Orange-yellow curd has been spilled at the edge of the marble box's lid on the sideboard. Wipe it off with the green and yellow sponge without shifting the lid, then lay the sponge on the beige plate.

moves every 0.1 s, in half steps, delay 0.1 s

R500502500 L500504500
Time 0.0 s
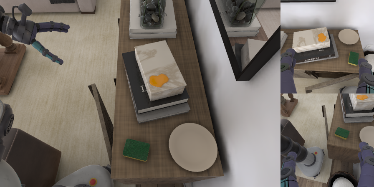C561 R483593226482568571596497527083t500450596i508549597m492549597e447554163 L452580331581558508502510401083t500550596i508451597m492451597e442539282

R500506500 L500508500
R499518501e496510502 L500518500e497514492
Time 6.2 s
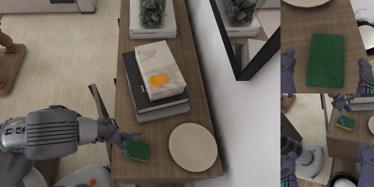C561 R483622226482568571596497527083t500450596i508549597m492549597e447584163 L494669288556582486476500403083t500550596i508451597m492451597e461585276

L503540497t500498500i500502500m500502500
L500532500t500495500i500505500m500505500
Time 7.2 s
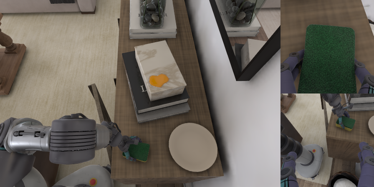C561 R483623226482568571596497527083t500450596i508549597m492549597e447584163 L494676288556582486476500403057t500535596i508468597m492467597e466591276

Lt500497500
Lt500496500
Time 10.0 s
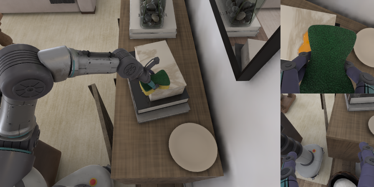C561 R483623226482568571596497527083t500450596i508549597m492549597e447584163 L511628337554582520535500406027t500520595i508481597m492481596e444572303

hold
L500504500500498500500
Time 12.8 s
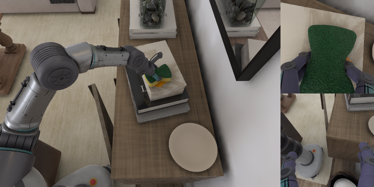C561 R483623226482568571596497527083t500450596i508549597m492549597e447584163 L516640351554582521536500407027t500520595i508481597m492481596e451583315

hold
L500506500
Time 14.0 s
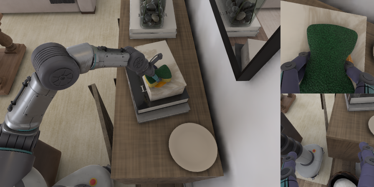C561 R483623226482568571596497527083t500450596i508549597m492549597e447584163 L516641351554582521536500407027t500519595i508481597m492482596e451584315

hold
hold
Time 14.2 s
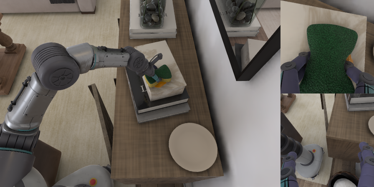C561 R483623226482568571596497527083t500450596i508549597m492549597e447584163 L516641351554582521536500407027t500519595i508481597m492482596e451584315

hold
hold
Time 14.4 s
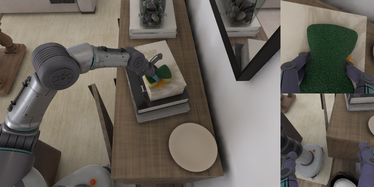C561 R483623226482568571596497527083t500450596i508549597m492549597e447584163 L516641351554582521536500407027t500519595i508481597m492482596e451584315

hold
hold
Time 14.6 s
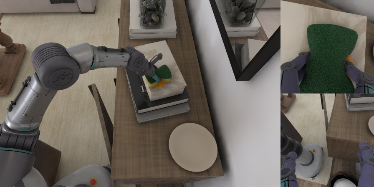C561 R483623226482568571596497527083t500450596i508549597m492549597e447584163 L516641351554582521536500407027t500519595i508481597m492482596e451584315

hold
hold
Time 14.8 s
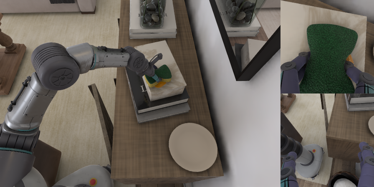C561 R483623226482568571596497527083t500450596i508549597m492549597e447584163 L516641351554582521536500407027t500519595i508481597m492482596e451584315

L500496500
L500488500
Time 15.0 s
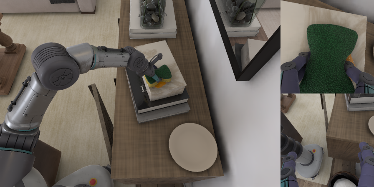C561 R483623226482568571596497527083t500450596i508549597m492549597e447584163 L516641351554582521536500407027t500519595i508481597m492482596e451584315

L504480493
L509480484
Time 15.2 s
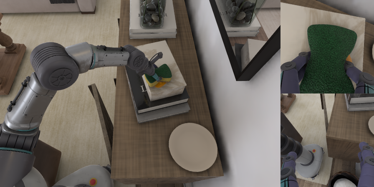C561 R483623226482568571596497527083t500450596i508549597m492549597e447584163 L516639350554582521536500407027t500519595i508481597m492482596e451583314

L514492475
L517504472
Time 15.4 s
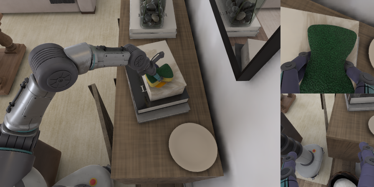C561 R483623226482568571596497527083t500450596i508549597m492549597e447584163 L517637349554582521536500407027t500519595i508481597m492482596e451582313

L514514478
L508518488
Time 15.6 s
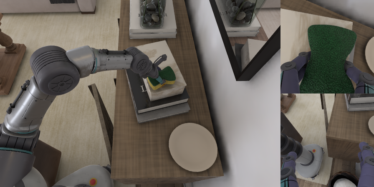C561 R483623226482568571596497527083t500450596i508549597m492549597e447584163 L519638346554582521536500407027t500519595i508481597m492482596e452582311

L503514494
L500510497
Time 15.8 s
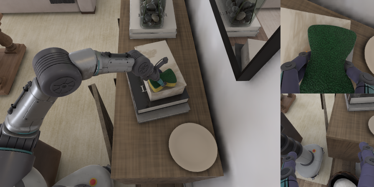C561 R483623226482568571596497527083t500450596i508549597m492549597e447584163 L520640345554582521536500407027t500519595i508481597m492482596e454583310

hold
L499506501
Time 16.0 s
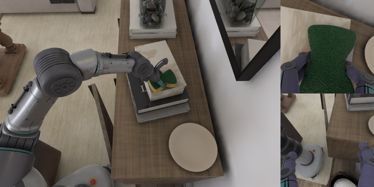C561 R483623226482568571596497527083t500450596i508549597m492549597e447584163 L520640344554582521536500407027t500519595i508481597m492482596e454583310

L499506501
L500506500
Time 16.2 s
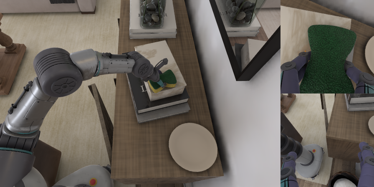C561 R483623226482568571596497527083t500450596i508549597m492549597e447584163 L520641345554582521536500407027t500519595i508481597m492482596e454583311

hold
L500506500
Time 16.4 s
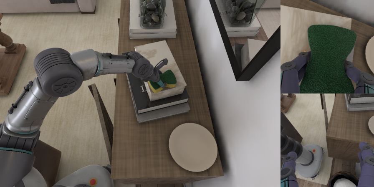C561 R483623226482568571596497527083t500450596i508549597m492549597e447584163 L520641345554582521536500407027t500519595i508481597m492482596e454583311

hold
L499508499
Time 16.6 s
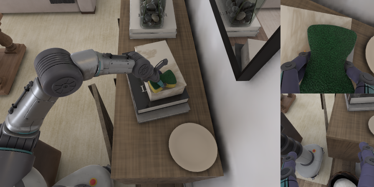C561 R483623226482568571596497527083t500450596i508549597m492549597e447584163 L520641345554582521536500407027t500519595i508481597m492482596e454583311

L500508500
L500508500
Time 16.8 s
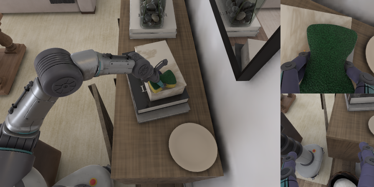C561 R483623226482568571596497527083t500450596i508549597m492549597e447584163 L520641345554582521536500407027t500519595i508481597m492482596e454584311

L500508500
L500506500501500501500
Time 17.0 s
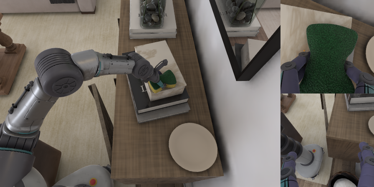C561 R483623226482568571596497527083t500450596i508549597m492549597e447584163 L520642345554582521536500407027t500519595i508481597m492482596e454584311

L500502500513500506500
L501500501526500510500
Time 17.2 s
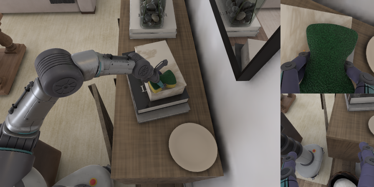C561 R483623226482568571596497527083t500450596i508549597m492549597e447584163 L520641345552582524536504407026t500519595i508481597m492482596e455583309

L500498506530500511500
L498496514527500511500
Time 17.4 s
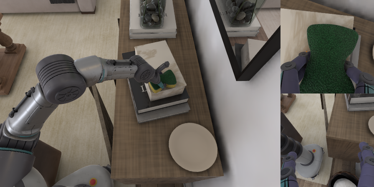C561 R483623226482568571596497527083t500450596i508549597m492549597e447584163 L520641345550581531536513407026t500519595i508481597m492482596e456583306

L494500524517500508500
L492502533
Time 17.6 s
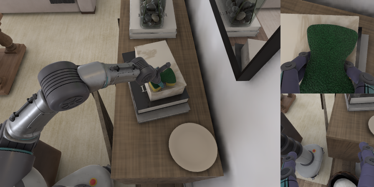C561 R483623226482568571596497527083t500450596i508549597m492549597e447584163 L519640347547580538535523409026t500519595i508481597m492482596e458584302

L492502539
L492502539
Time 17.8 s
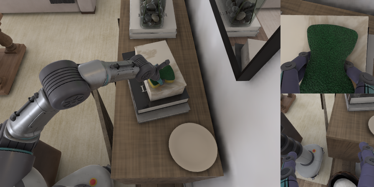C561 R483623226482568571596497527083t500450596i508549597m492549597e447584163 L519640351546579539535524409026t500519595i508481597m492482596e459584303

L492504539
L492504536499500499500
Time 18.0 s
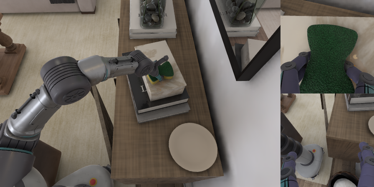C561 R483623226482568571596497527083t500450596i508549597m492549597e447584163 L518640355546579539535524409026t500519595i508481597m492482596e458585307

L494506524488500495500
L495510512475500491500
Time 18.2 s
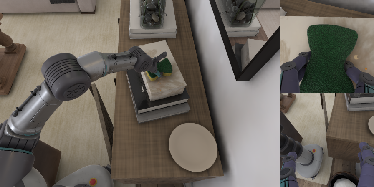C561 R483623226482568571596497527083t500450596i508549597m492549597e447584163 L517641359548580536535520409026t500519595i508481597m492482596e456587312

L496510504470500489500
L497510503473500489500
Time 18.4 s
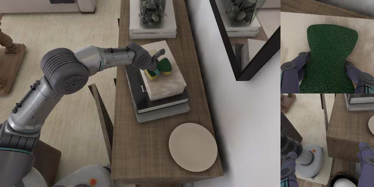C561 R483623226482568571596497527083t500450596i508549597m492549597e447584163 L517641359550582529536511407026t500519595i508481597m492482596e455587315

L499510501483500492500
hold
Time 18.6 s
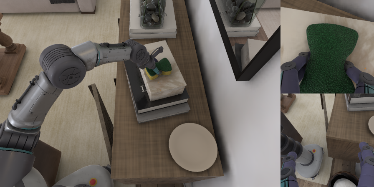C561 R483623226482568571596497527083t500450596i508549597m492549597e447584163 L517642360553582522536501407026t500519595i508481597m492482596e453588319

hold
hold
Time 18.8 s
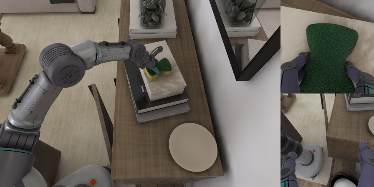C561 R483623226482568571596497527083t500450596i508549597m492549597e447584163 L517642359554582521536500407026t500519595i508481597m492482596e452589320

L499502501486500495500
L497498500473500489500
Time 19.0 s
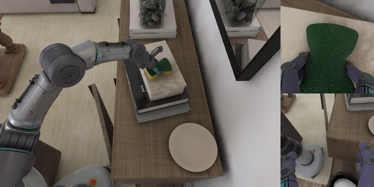C561 R483623226482568571596497527083t500450596i508549597m492549597e447584163 L517642360555582517536496407026t500519595i508481597m492482596e451589322

L498498496470500489500
L499496486474500490500
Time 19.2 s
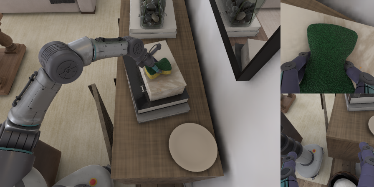C561 R483623227482568571596497527083t500450596i508549597m492549597e447584163 L516641359558581508535483408026t500519595i508481597m492482596e449591325

L502498474484500494500
L502502464
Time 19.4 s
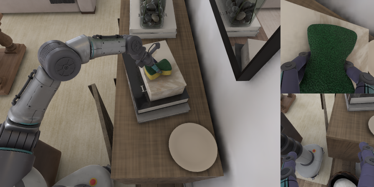C561 R483623226482568571596497527083t500450596i508549597m492549597e447584163 L516640357560580502535476409026t500519595i508481597m492482596e447590326

L504502460
L504502460
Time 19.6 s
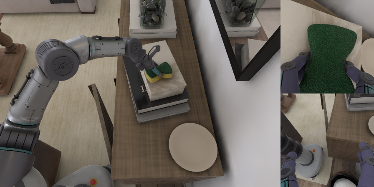C561 R483623226482568571596497527083t500450596i508549597m492549597e447584163 L517640353560580502535476409026t500519595i508481597m492482596e447589325

L502502462
L502504462
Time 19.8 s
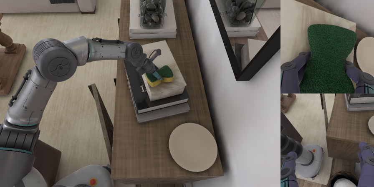C561 R483623226482568571596497527083t500450596i508549597m492549597e447584163 L517640348560580502535476409026t500519595i508481597m492482596e447586322

L502504462
L502502464
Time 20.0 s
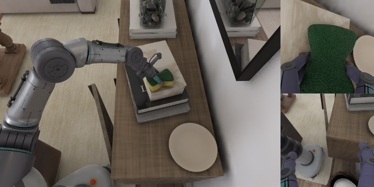C561 R483623226482568571596497527083t500450596i508549597m492549597e447584163 L517640344560580502535476409026t500519595i508481597m492482596e447584320

L503506476512500505500
L504510490525500509500
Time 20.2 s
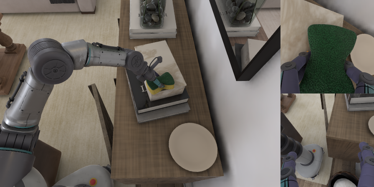C561 R483623226482568571596497527083t500450596i508549597m492549597e447584163 L518640341560580503535477409026t500519595i508481597m492482596e447583319

L504510496530500511500
L501510499527500511500
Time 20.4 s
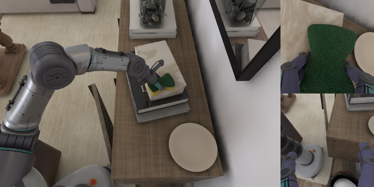C561 R483623226482568571596497527083t500450596i508549597m492549597e447584163 L518641341557581512536489407026t500519595i508481596m492482596e450582315

L501508501516500506500
L502504504506500503500
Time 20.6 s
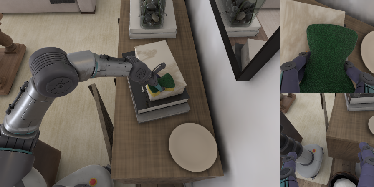C561 R483623226482568571596497527083t500450596i508549597m492549597e447584163 L518642341554582520536499407026t500519595i508481596m492482596e452581310

L501490501
L505472494
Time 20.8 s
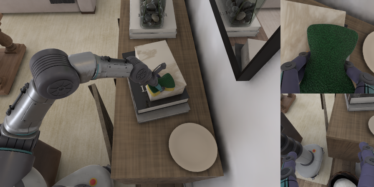C561 R483623226482568571596497527083t500450596i508549597m492549597e447584163 L518641341553582521536500407026t500519595i508481596m492482596e453581308

L513458480500504500500
L520456466500506500500
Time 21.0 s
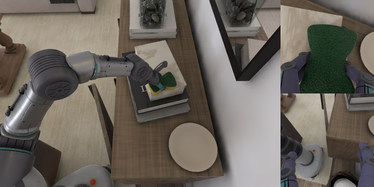C561 R483623226482568571596497527083t500450596i508549597m492549597e447584163 L519637340554582520535500406026t500519595i508481596m492482596e453580307

L526466456500508500500
L529482453500508500500
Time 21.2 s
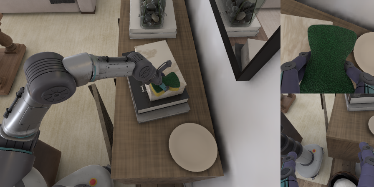C561 R483623226482568571596497527083t500450596i508549597m492549597e447584163 L522632336554582519533500406026t500519595i508481596m492482596e453579304

L526494456500506500500
L521498465499504499500
